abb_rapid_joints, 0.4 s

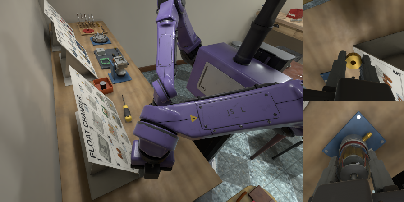R joints 145 6 44 112 -20 -59 115, 401 -24 78, 0 0 -100, -62 -78 0, 49. L joints 144 12 29 84 -3 -83 110, 550 152 174, 0 0 -100, 85 -53 0, 26. Torso joints 680. Base. Camera 658 273 603, -41 -58 -70, -86 50 9
T_ROB_R: MoveAbsJ [145.3,5.6,43.7,112.1,-20.3,-58.8,115.3], vmax, fine, tool0;
T_ROB_R: g_MoveTo 49.4;
T_ROB_L: MoveAbsJ [144.3,12.3,28.8,83.9,-3.5,-82.7,109.8], vmax, fine, tool0;
T_ROB_L: g_MoveTo 26.0;
Set_torso [679.5];
Set_base [0.0,0.0,0.0];

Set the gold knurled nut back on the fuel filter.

T_ROB_R: MoveAbsJ [144.7,4.8,43.1,112.4,-21.3,-57.1,115.2], vmax, fine, tool0;
T_ROB_R: g_MoveTo 43.4;
T_ROB_L: g_MoveTo 20.0;
